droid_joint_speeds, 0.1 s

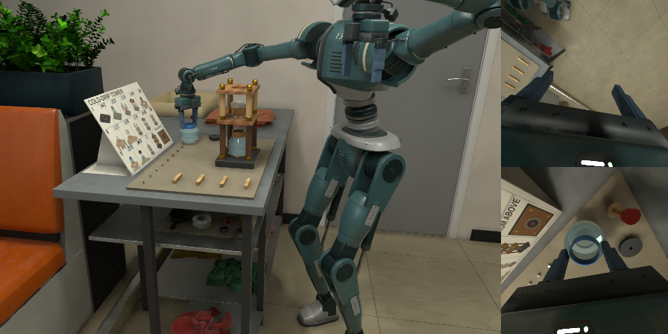R joints 71 58 -85 63 -94 76 65, 511 -478 92, 0 0 -100, -86 -50 0, 61. L joints 26 117 -6 115 122 -98 20, 290 420 413, 0 0 -100, 0 100 0, 110. Torso joints 458. Base. Camera 877 1257 534, -33 -88 -34, -94 35 2

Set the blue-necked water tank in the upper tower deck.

[0.00, 0.00, 0.00, 0.00, 0.00, 0.00, 0.00, 0.76, 0.00, 0.00, 0.00, 0.00, 0.00, 0.00, 0.00, 0.00, 0.000, 0.000, 0.000, 0.00]
